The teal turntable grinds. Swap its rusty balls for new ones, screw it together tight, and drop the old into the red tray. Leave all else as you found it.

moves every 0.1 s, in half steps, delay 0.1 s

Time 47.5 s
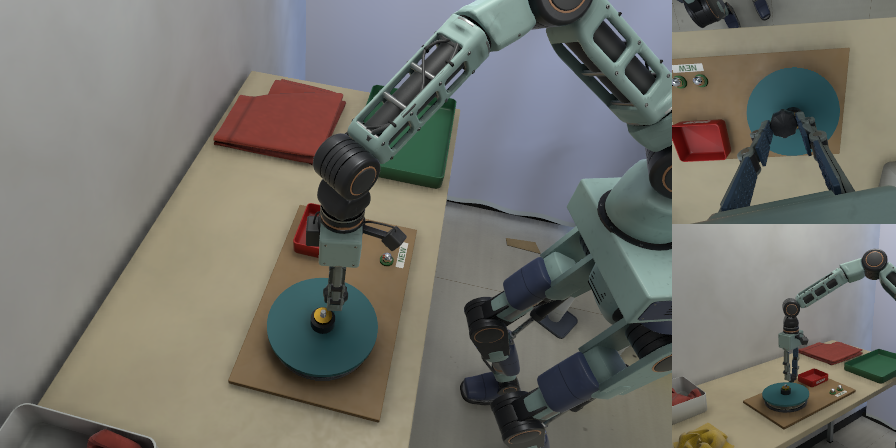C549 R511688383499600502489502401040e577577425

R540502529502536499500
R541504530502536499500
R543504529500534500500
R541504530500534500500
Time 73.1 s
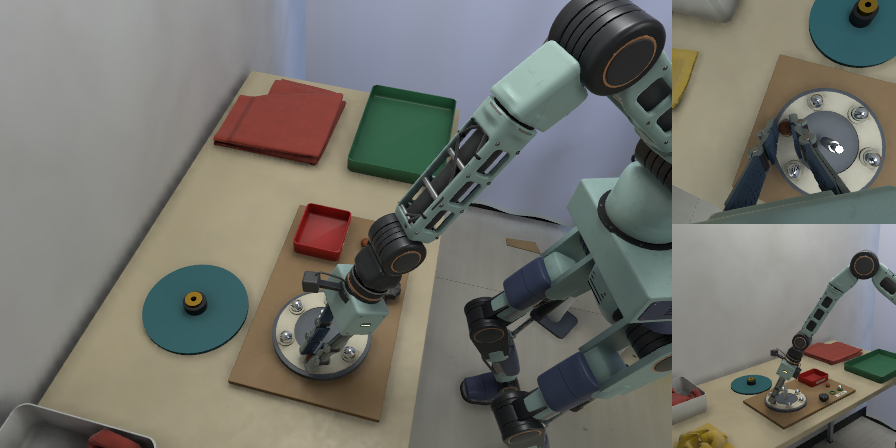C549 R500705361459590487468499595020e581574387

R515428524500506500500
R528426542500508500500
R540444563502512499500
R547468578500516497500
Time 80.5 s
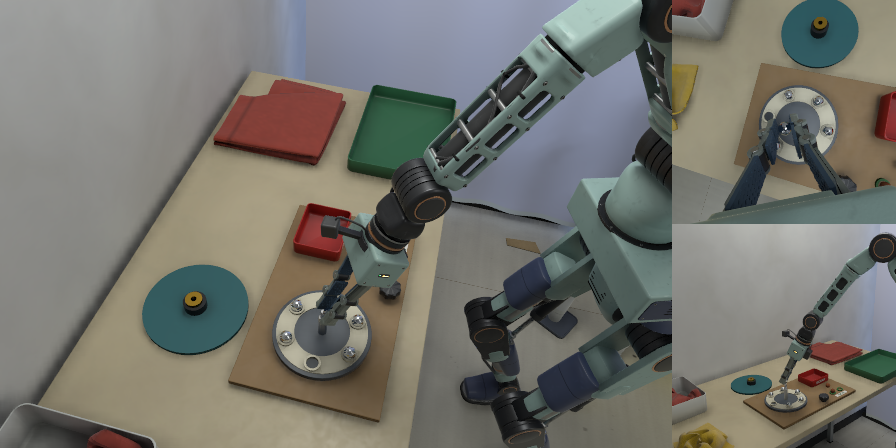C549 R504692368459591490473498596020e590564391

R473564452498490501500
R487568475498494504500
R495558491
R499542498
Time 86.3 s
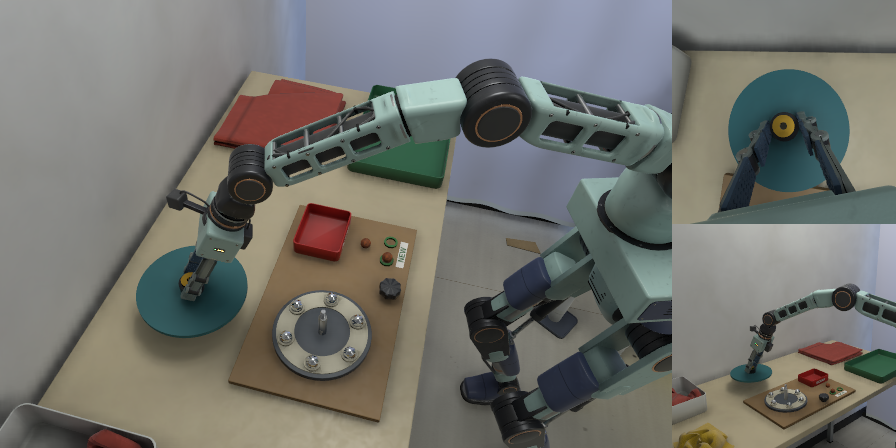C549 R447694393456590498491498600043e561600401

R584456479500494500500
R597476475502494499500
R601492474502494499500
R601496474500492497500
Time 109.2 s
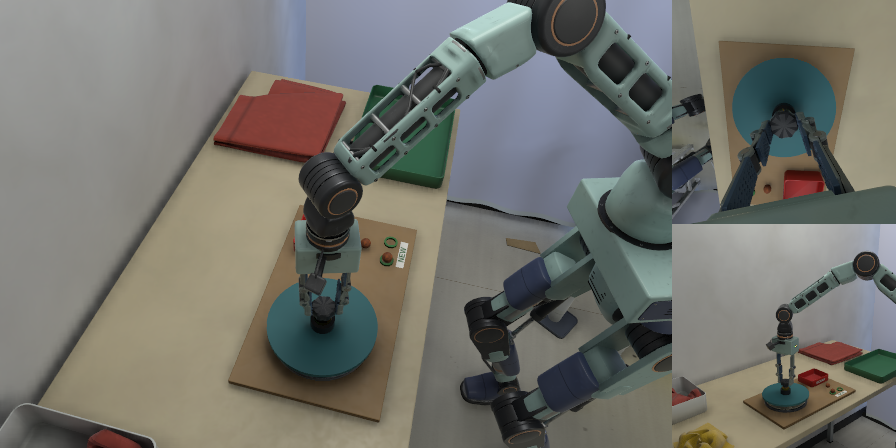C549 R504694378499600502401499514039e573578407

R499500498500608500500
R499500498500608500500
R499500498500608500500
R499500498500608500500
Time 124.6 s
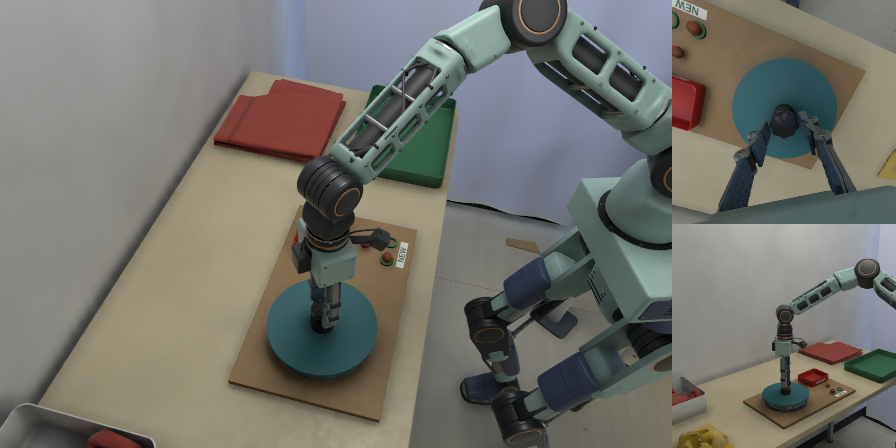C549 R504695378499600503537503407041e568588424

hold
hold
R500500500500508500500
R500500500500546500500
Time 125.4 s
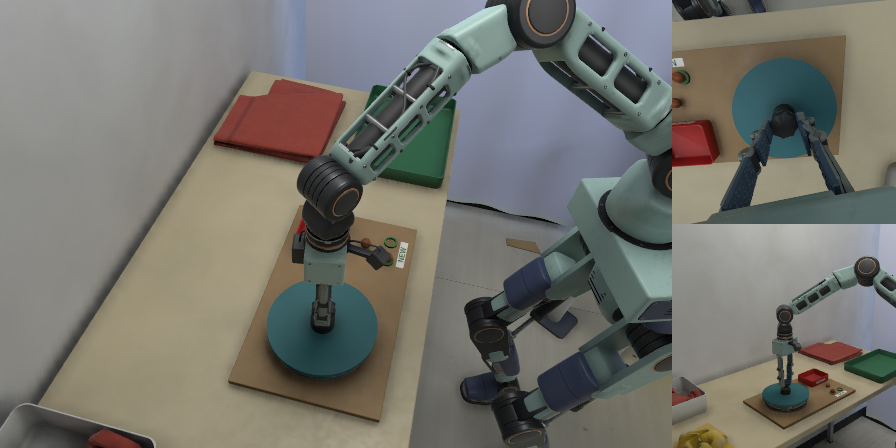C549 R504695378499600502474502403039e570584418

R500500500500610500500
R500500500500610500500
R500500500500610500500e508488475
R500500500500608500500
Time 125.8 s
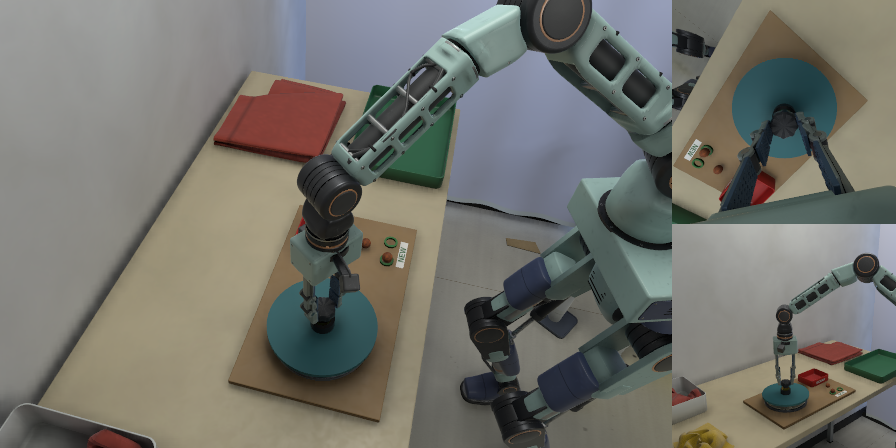C549 R504695378500600502411500454039e572581412

R500500500500608500500
R500500500500608500500
R500500500500608500500
R500500500500608500500
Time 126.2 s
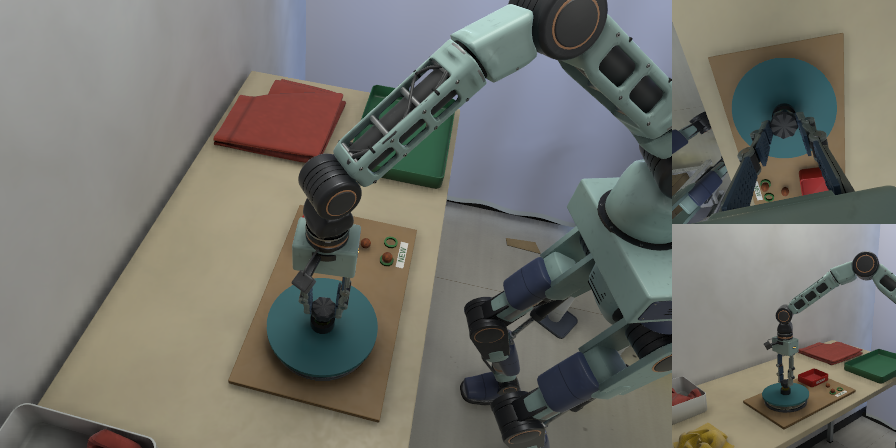C549 R504694378499600501406499534039e573578405

R499500498502608499500
R499500498502610499500
R499500498500608500500
R499500498500608500500
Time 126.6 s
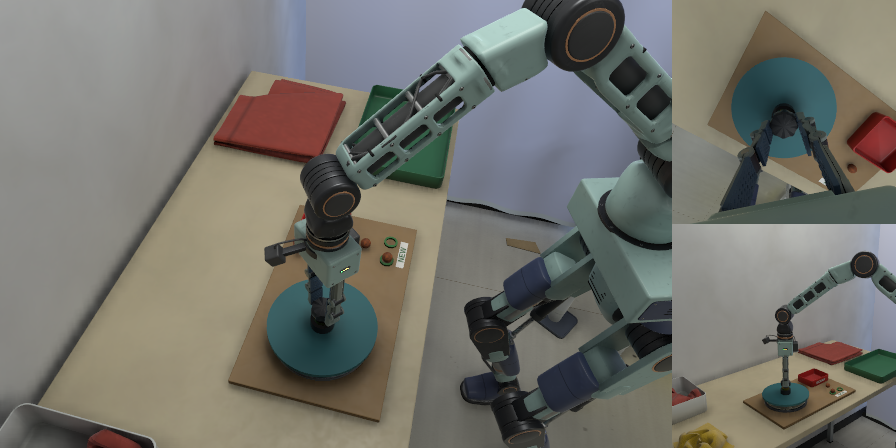C549 R504694378499600501461499592039e575577398

R499500498500608500500
R500500500500608500500
R500500500500610500500
R500500500500608500500e505502475
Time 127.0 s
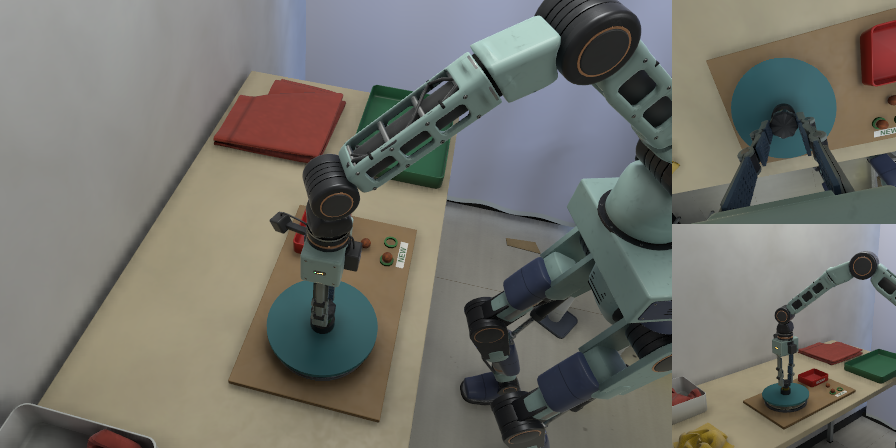C549 R505694378499600501541499591039e577577391

R500500500500610500500
R500500500500608500500
R502500499500608500500
R502500499499608498500
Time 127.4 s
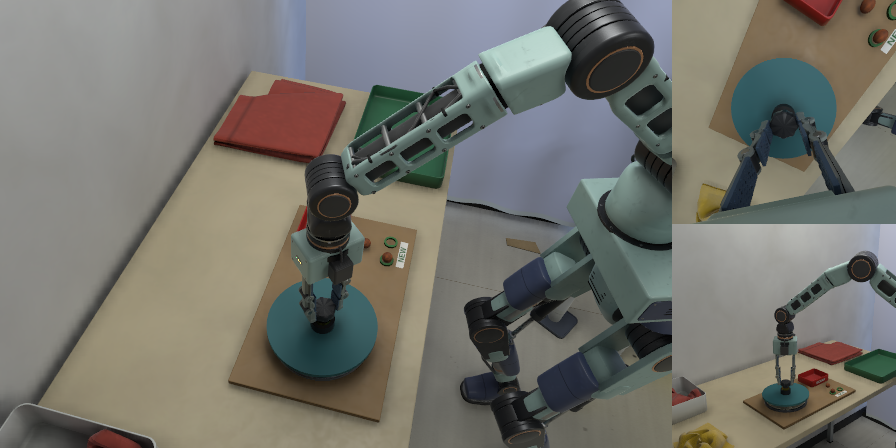C549 R505694378499600501595500532039e578577385

R502500499499610498500
R500500500502608499500
R500500500502608499500
R500500500500610497500
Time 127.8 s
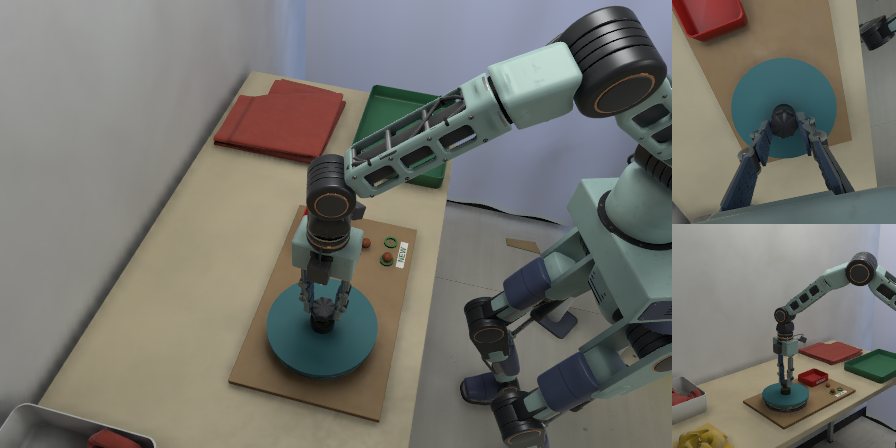C549 R505694378499600501592501462039e579579379

R500500500499606498500
R500500500500570500500
hold
hold
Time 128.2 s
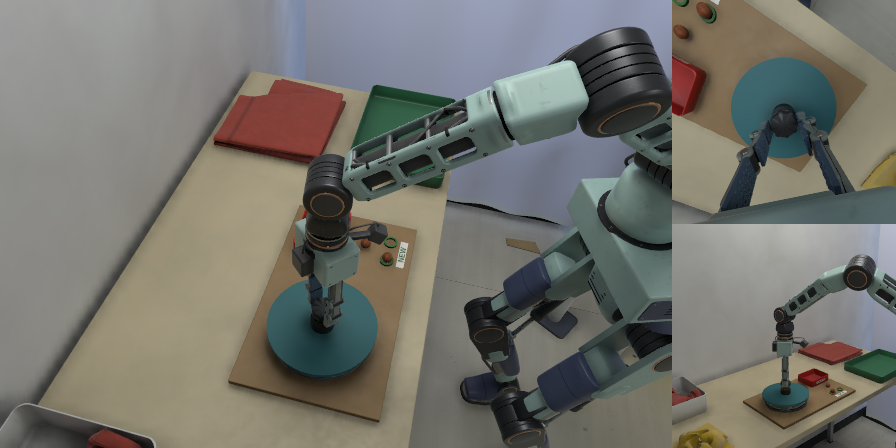C549 R504694378499600501548501412041e580581373

hold
R501500502500548500500
R501502502500586500500
R500500500500564500500
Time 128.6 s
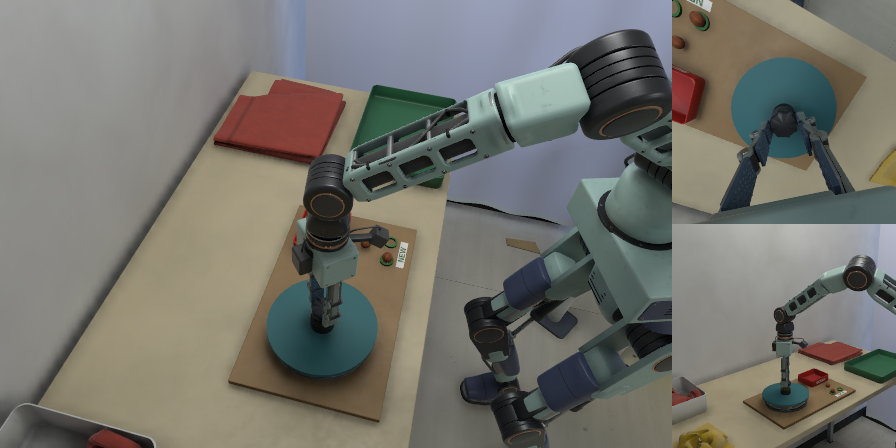C549 R505694378500600500527501404040e581582371

R497500500502528499500
hold
hold
R500500500501508502516
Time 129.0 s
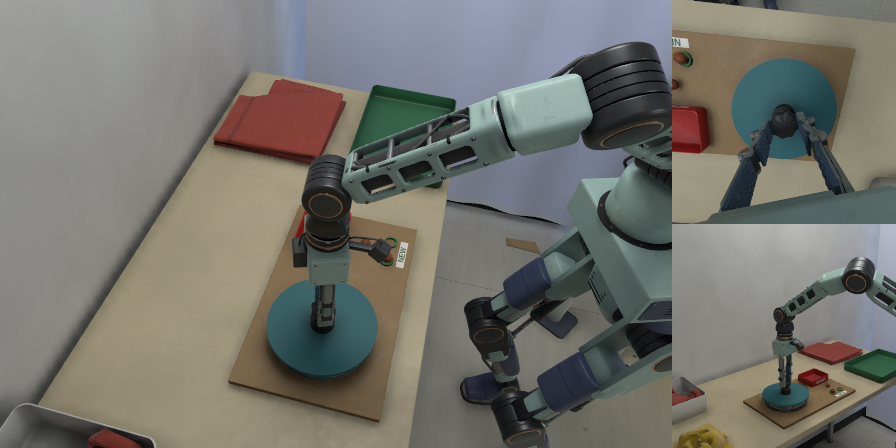C549 R505694378500600501511501401040e581583370

hold
R500500500500506500500
hold
hold
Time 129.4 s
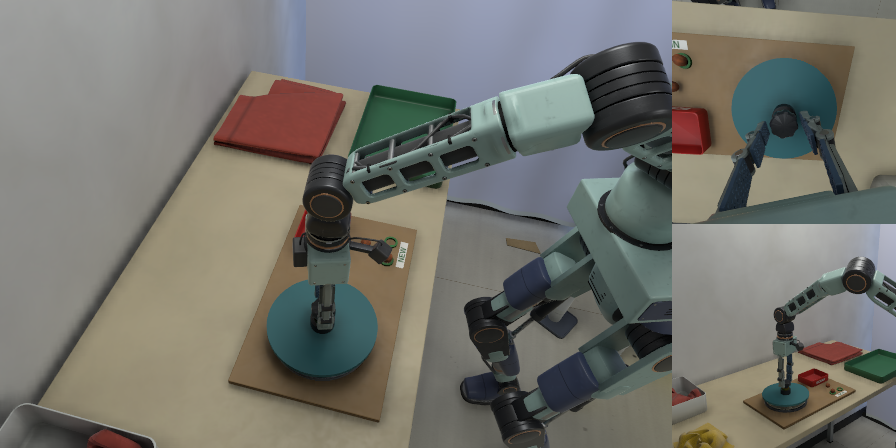C549 R505694378500600501508501400056e581582370

hold
R500492500
R503482503500500500475
R510472512500498503500
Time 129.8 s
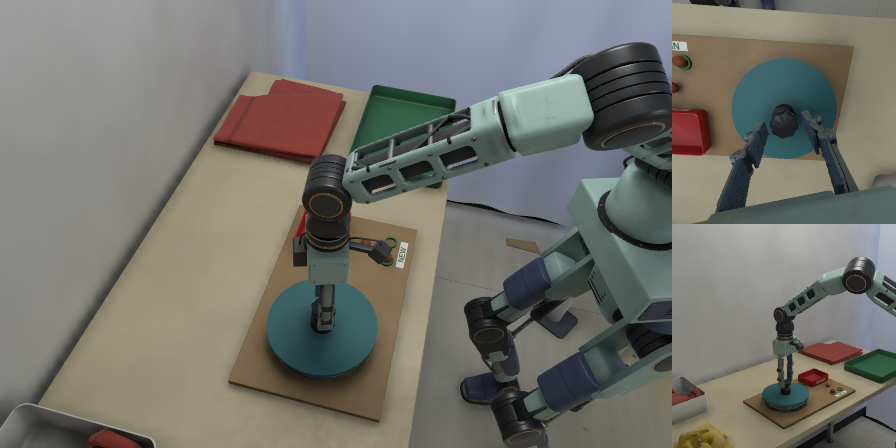C549 R505693378500600501508501400056e582581370

R522470529499498508500
R537478550499496514500
R550488565497492518500
R558496574497492518500
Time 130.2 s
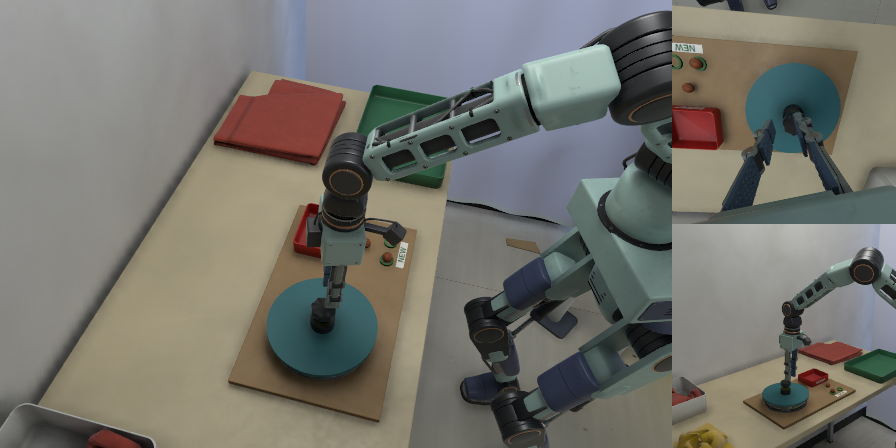C549 R509688384494600500510501400031e588573373

R559502579497492518500
R559504579498492520500
R559506579498494520500
R558508574497494518500
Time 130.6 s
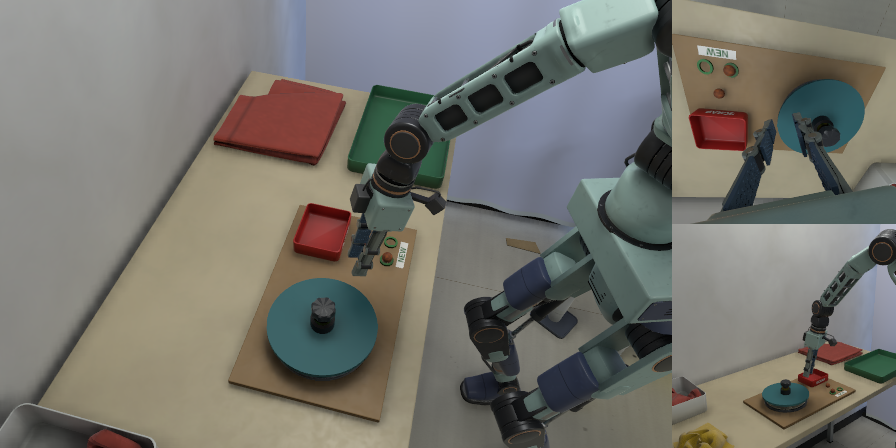C549 R524689402477597496517500401031e600557391

R554512570496492517500
R541520555498494513500e510486570
R529528541499496508500e494500549
R520532527501496507500e487506553
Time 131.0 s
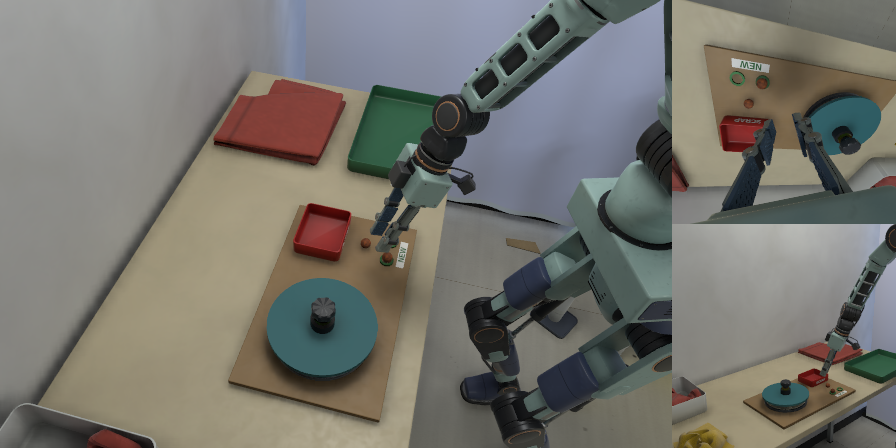C549 R534692415465593492521499402031e603554407

R520534527500496506500e485510560
R518542521498496504500e471518537
R512550514498498504500
R505544506
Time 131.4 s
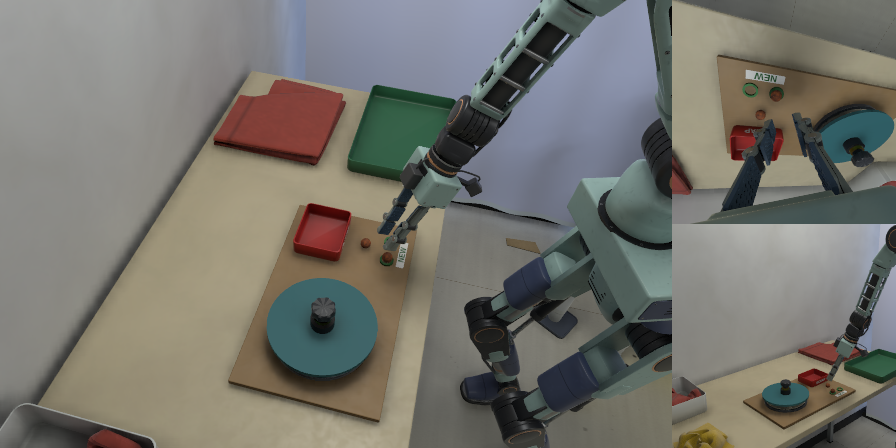C549 R538701421461592490523499403031e596558415

R500528506501500502500
R500514503
hold
hold
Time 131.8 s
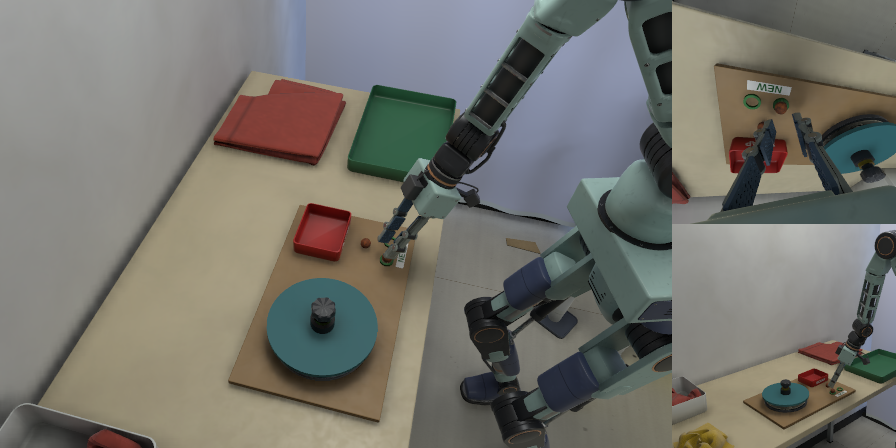C549 R538706421460591490523500403031e592560413

hold
hold
R500506500
R498514501
R498526501
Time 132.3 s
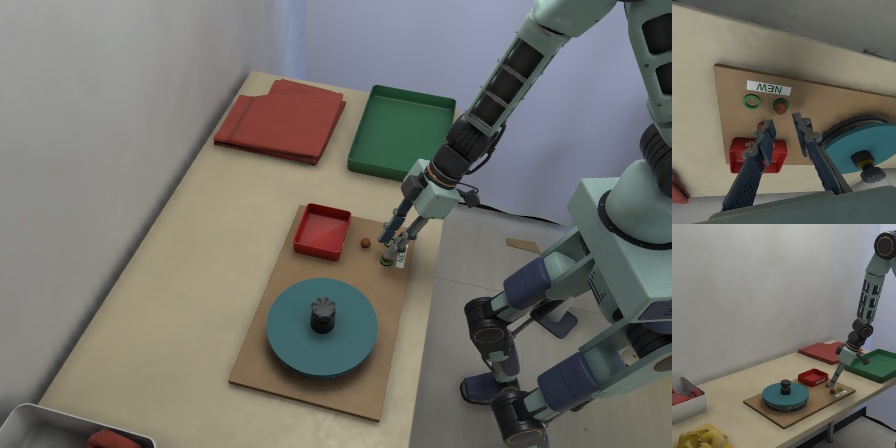C549 R538707421460591491523500403031e591561413

R500532500
R500528500
R500518500501500502500
hold
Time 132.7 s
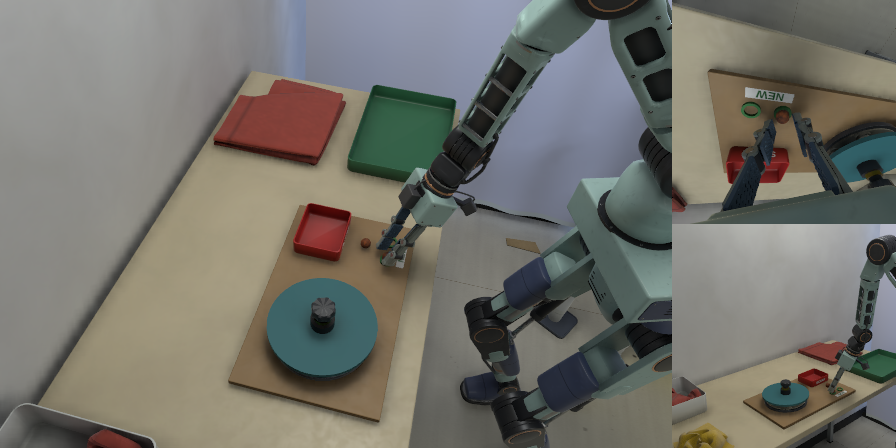C549 R537713422460591490523500403031e585566410

R500502500
hold
R500502500500500500481
hold
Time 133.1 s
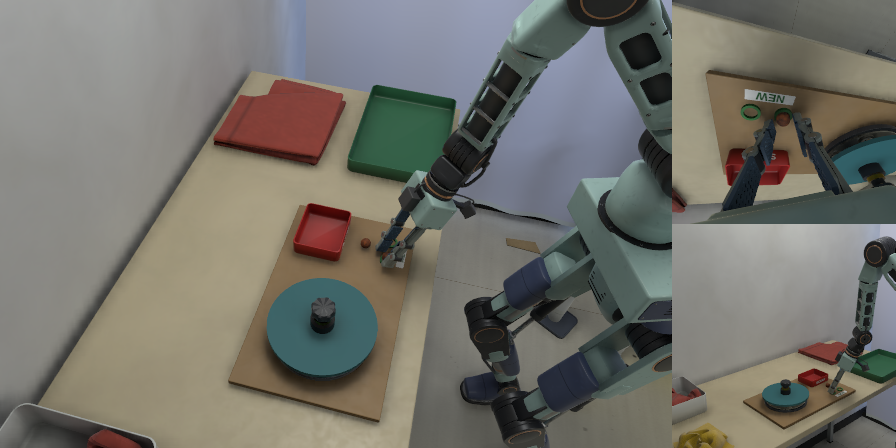C549 R537714422460591491523501403029e584567409

hold
hold
hold
hold
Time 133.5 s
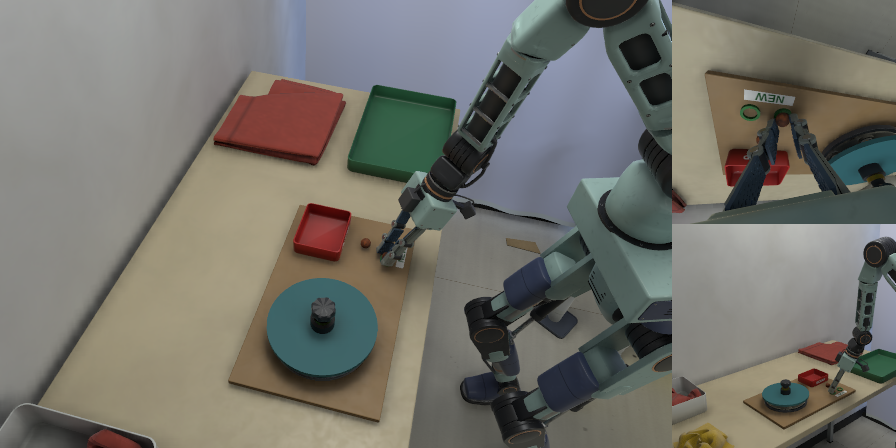C549 R537714421460591491523500403020e584567409

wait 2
R500490500
R500478500
R493460501
R483448504499500498500
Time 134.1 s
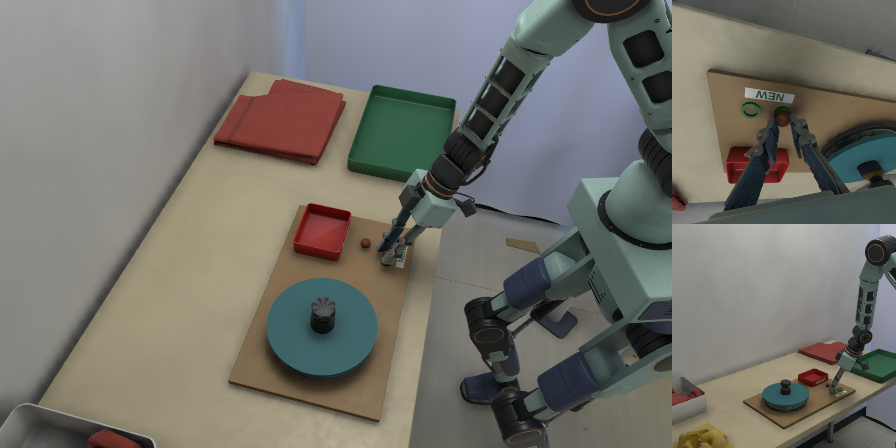C549 R537710421460591491523501403020e589563411

R458450512
R431460524498502501500e518492540
R414476531500504503500e486510512
R407488532500504503500e463524487
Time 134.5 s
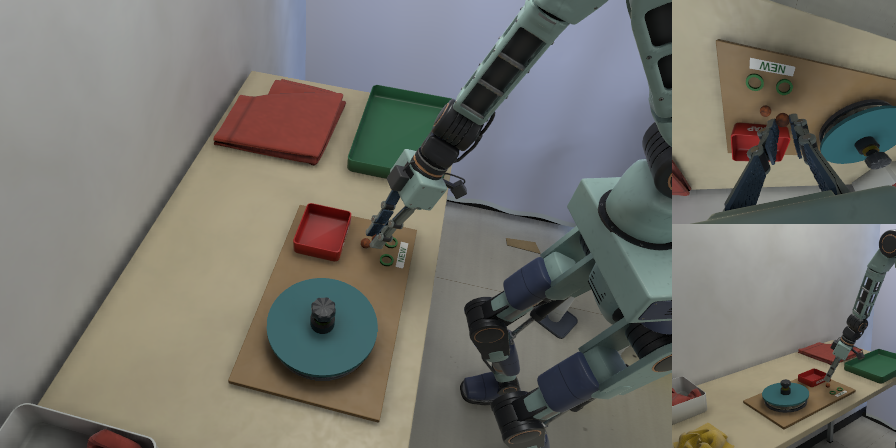C549 R527701425460591491522500403020e593561418

R404498532500504503500
R407508532500506503500
R423524526
R446542517501502504500
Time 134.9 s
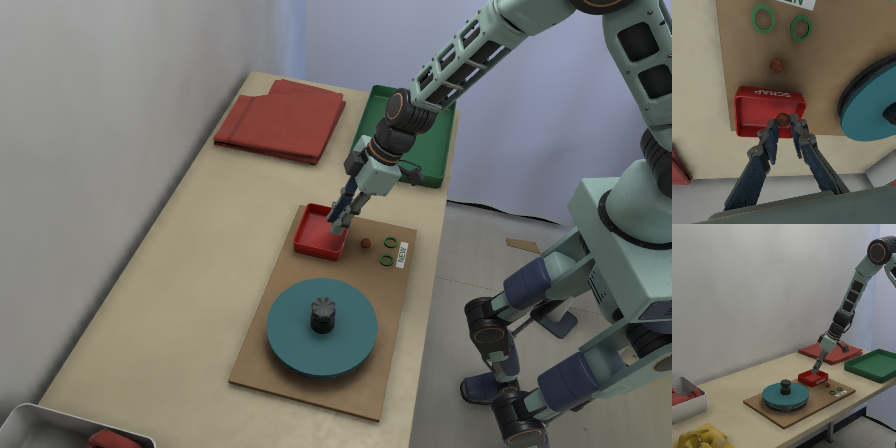C549 R507701432459591492519500402020e581570415

R472546508
R491538502
R500526500
R503518500500502500511
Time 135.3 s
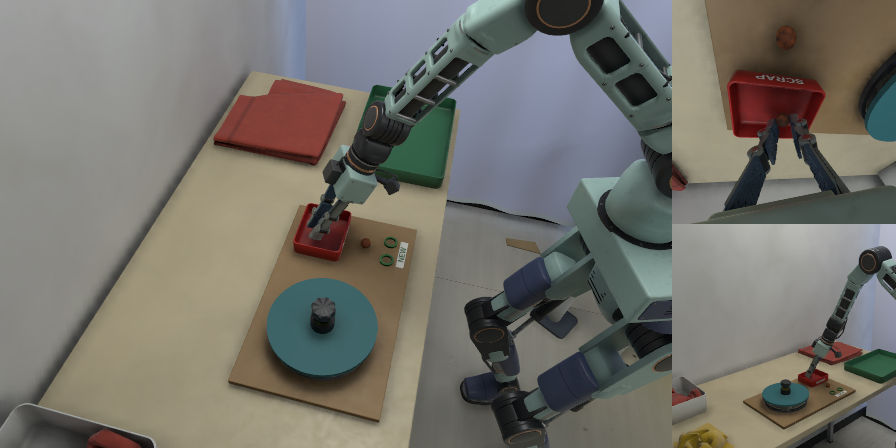C549 R501710434458590493519501402020e576576420

R502510499
hold
hold
hold
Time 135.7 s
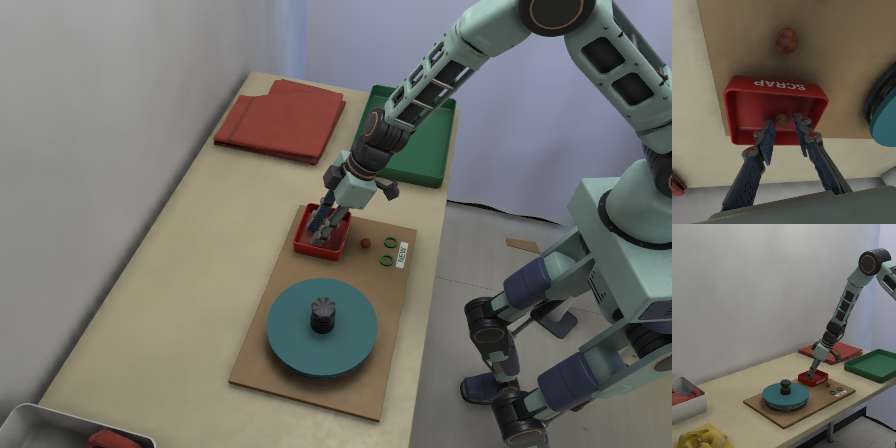C549 R501712434458590493518501402031e576576421

hold
R500492500
R500482500
R506466500
R514452498
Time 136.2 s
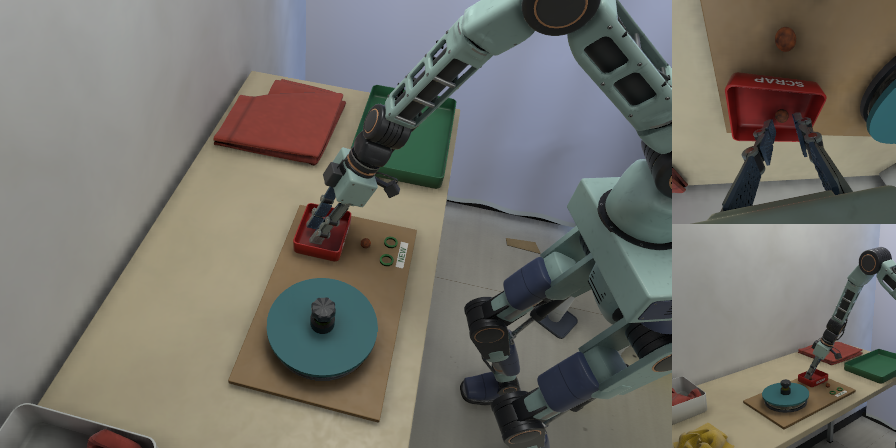C549 R502708434458590493518501402031e578574418

R540454495
R564464493500500497500
R582484491
R583504490
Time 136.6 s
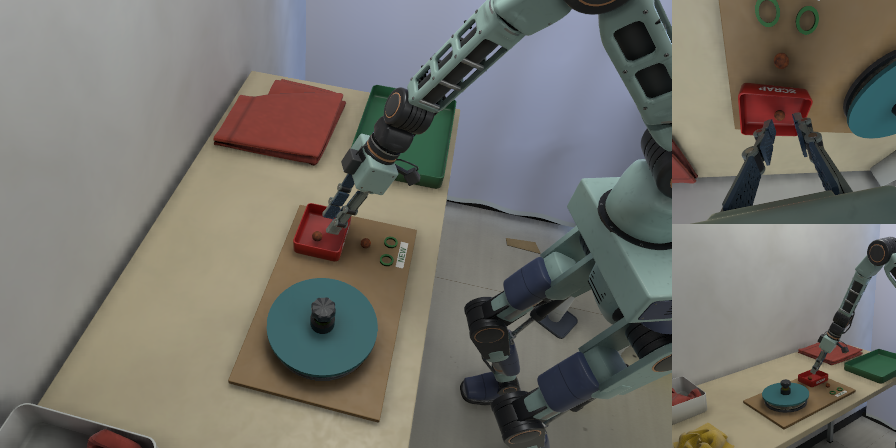C549 R514700432458591493518501402031e588564418

R573518491500502497500
R557522493
R535524494
R515520496
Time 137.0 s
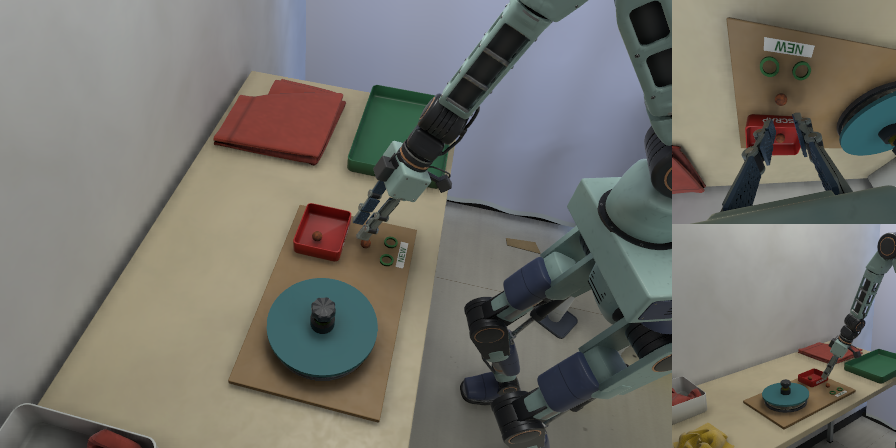C549 R526704431458591494517501401031e591562423

R506512498
hold
hold
hold
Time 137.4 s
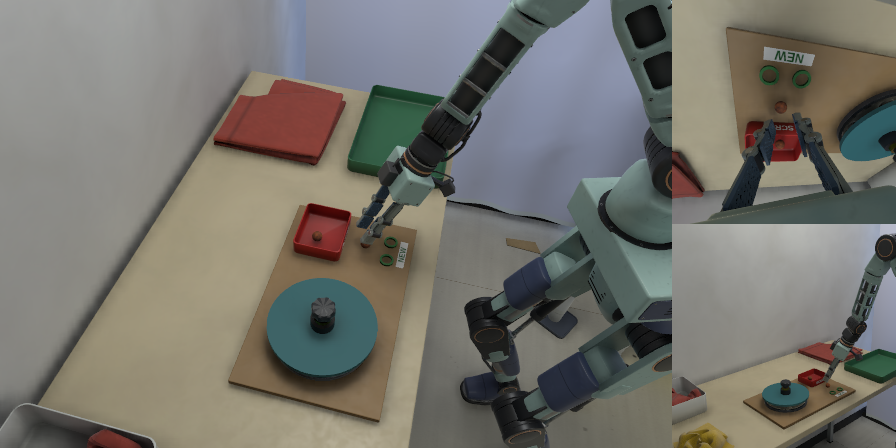C549 R527706431459591494517501401031e590563422

R500508500
R500518500
R500526500
R498530501e476522497
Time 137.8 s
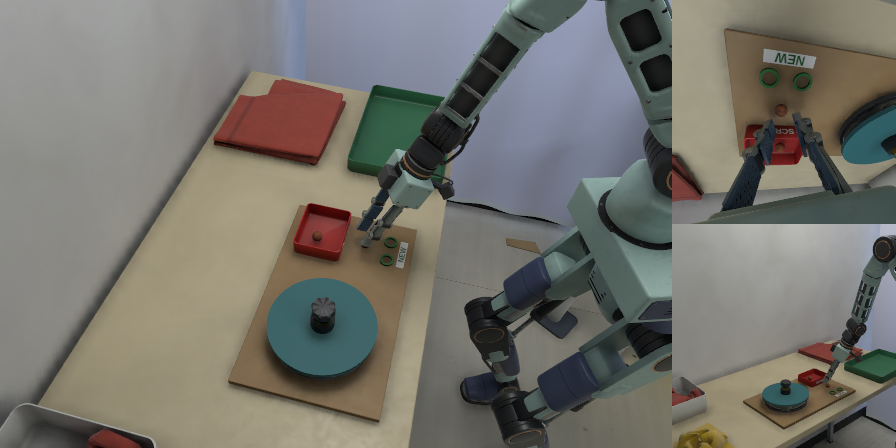C549 R527709431459591493517501401031e587565421

R498528501e477520498
R500520500e482514494
Re492506494
R500502500
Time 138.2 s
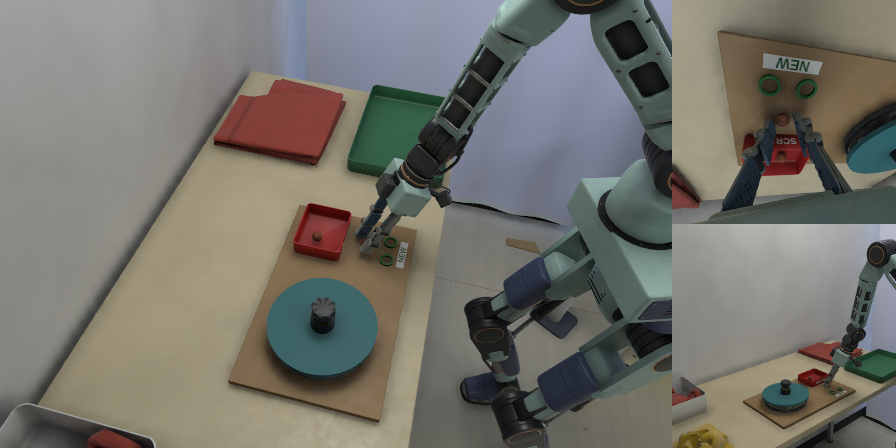C549 R527714431459591493517501401031e583569420

hold
R500500500500500500481
hold
hold
hold
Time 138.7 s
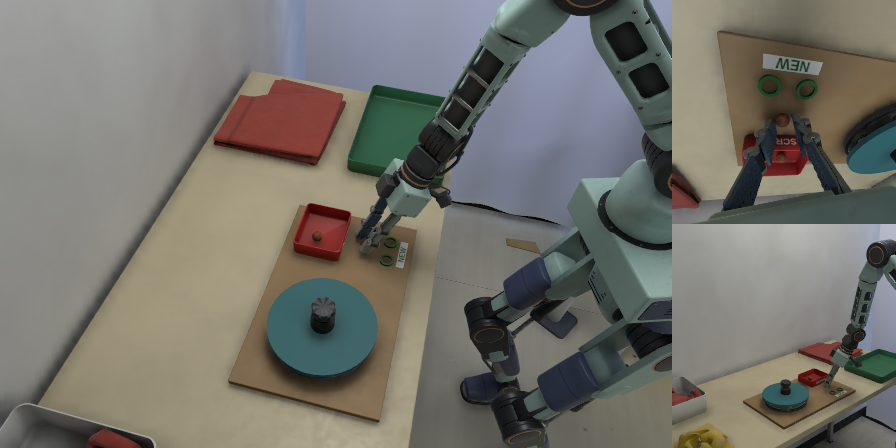C549 R527714431459591493517501401021e583569420

hold
hold
hold
hold
R500490500
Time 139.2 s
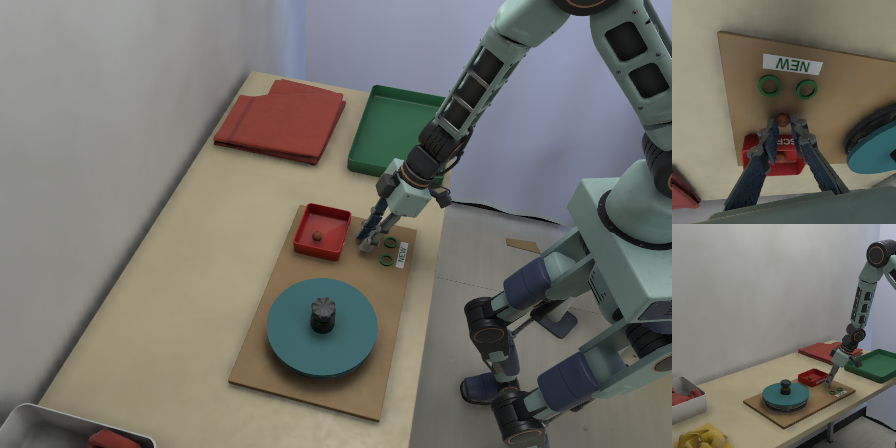C549 R527714431459591493517501401020e583569420

R500476500
R494458500
R486444502e549466530
R456448513e524482503
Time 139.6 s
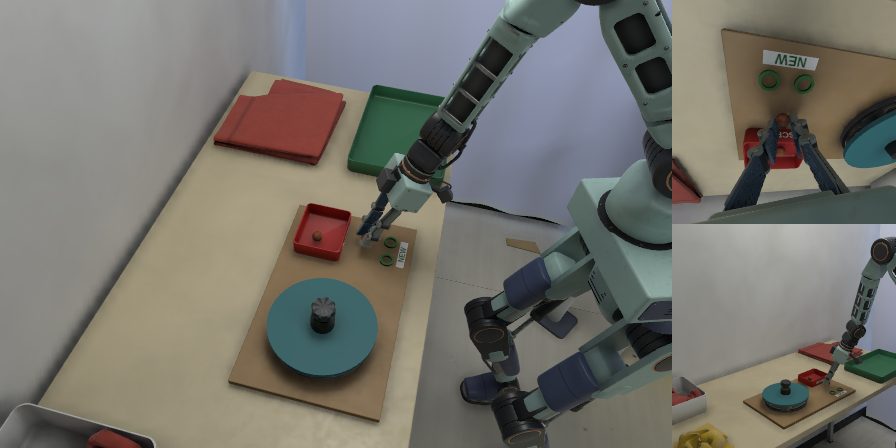C549 R526707431459591494517501401020e591563424

R426464521498500501500e487506472
R423500518
R436532515
R458546509
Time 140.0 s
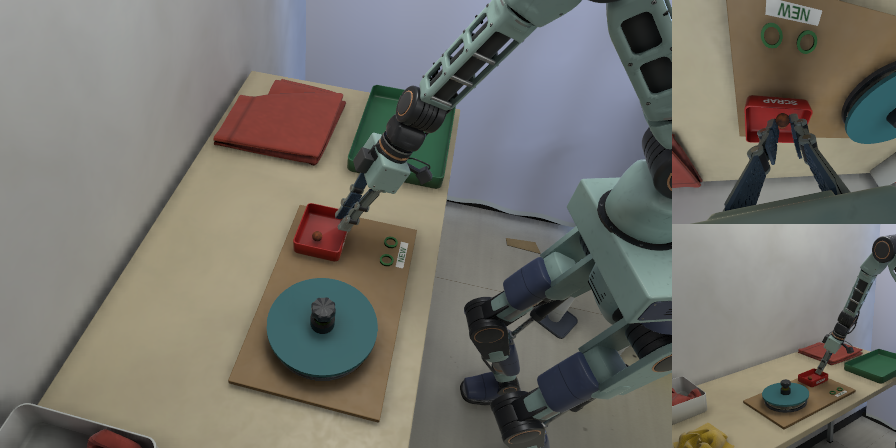C549 R513703434459591493517500402020e584568420

R484544503500502503500
R499532498
R503522500500500500511
R502512499500500500500
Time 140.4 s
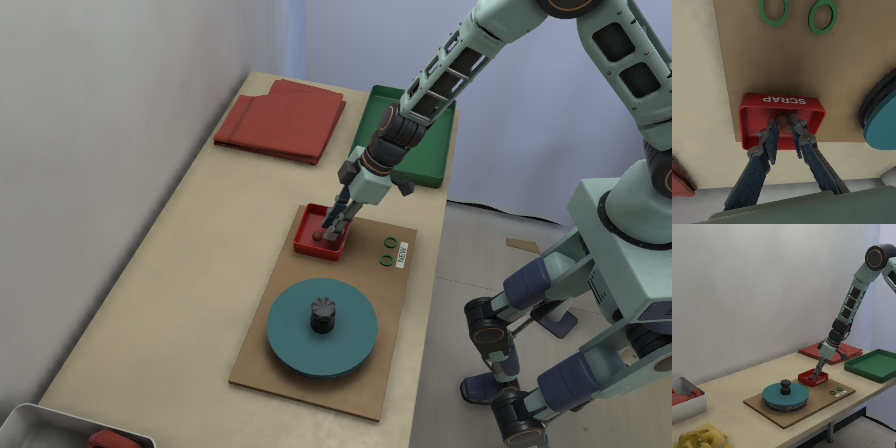C549 R509711435458591493516501401020e580573425

R502506499
hold
hold
hold
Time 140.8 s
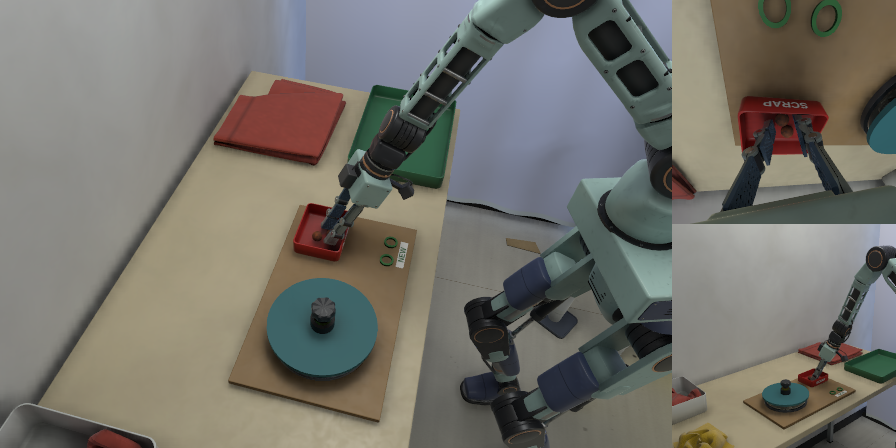C549 R509712435458591494516501401031e580574427

hold
R500490500
R500476500
R500454500
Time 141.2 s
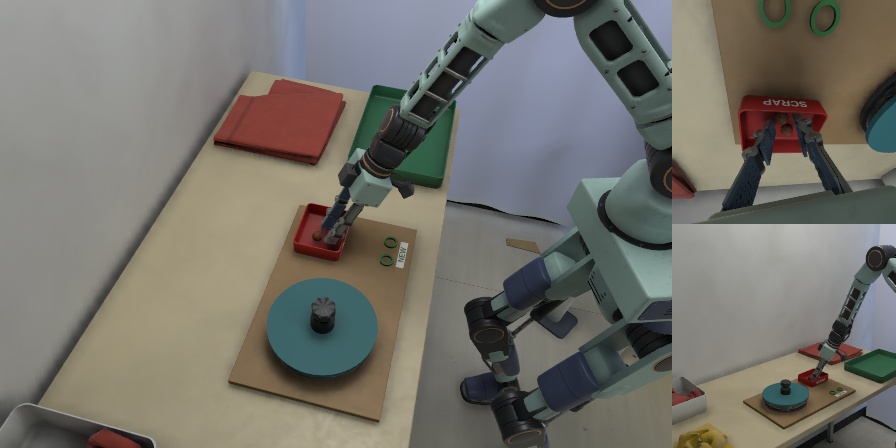C549 R509710435458591493516500401031e581572425

R503436500500500500529
R516420497
R529412494
R538420492
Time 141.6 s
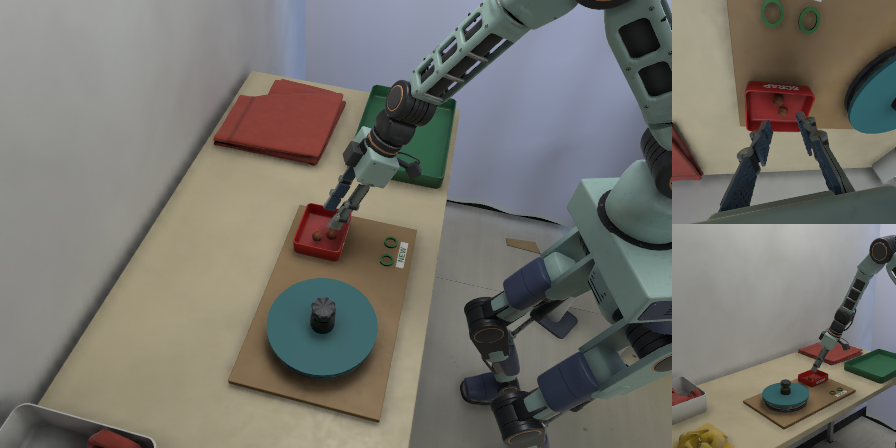C549 R512693435458591493516500401054e591562415

R539438493
R527458495
R516474497
R509490498
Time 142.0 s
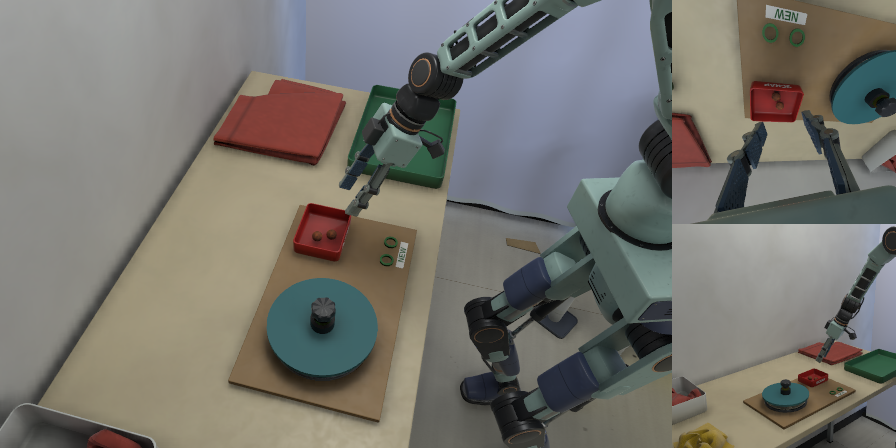C549 R519683433458591493516500401060e600555411

hold
hold
hold
hold
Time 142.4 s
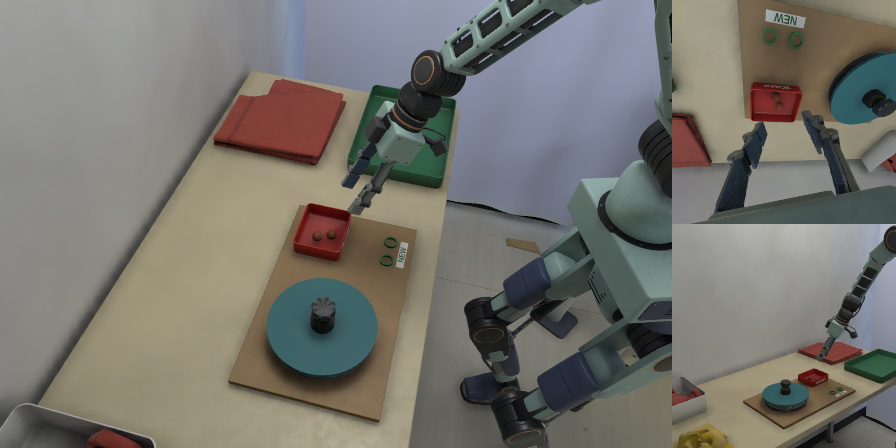C549 R519683433458591493516500401060e601555411

hold
hold
hold
hold
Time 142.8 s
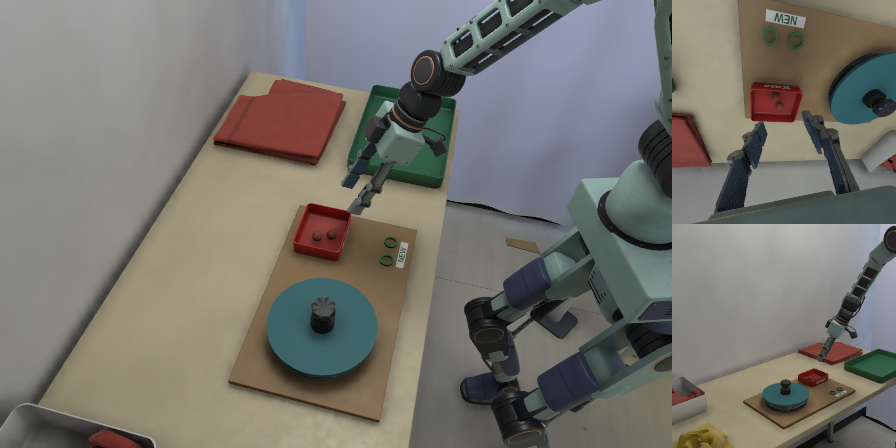C549 R519683433458591493516500401060e601555411

hold
